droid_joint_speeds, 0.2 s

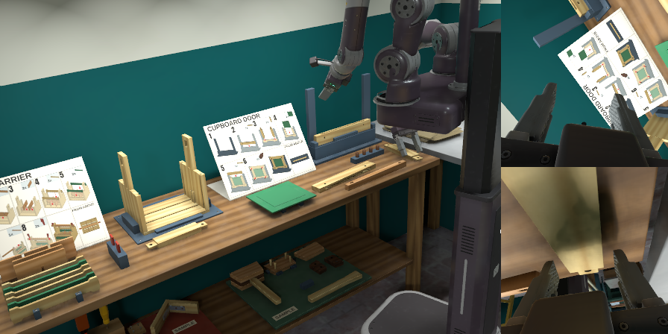R joints 35 89 9 69 -9 45 -4, 277 -374 30, -50 22 -84, -40 -92 0, 68. L joints 6 -14 41 143 -42 -45 -119, 356 111 414, 68 -41 -61, -10 77 -63, 66. Torso joints 868. Base. Camera -607 1481 832, 65 -65 -38, -73 -68 -9

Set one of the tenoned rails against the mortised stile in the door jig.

[0.00, 0.14, -0.02, -0.13, 0.00, 0.01, 0.00, 0.27, 0.00, 0.00, 0.00, 0.00, 0.00, 0.00, 0.00, 0.30, 0.000, 0.000, 0.000, 0.00]
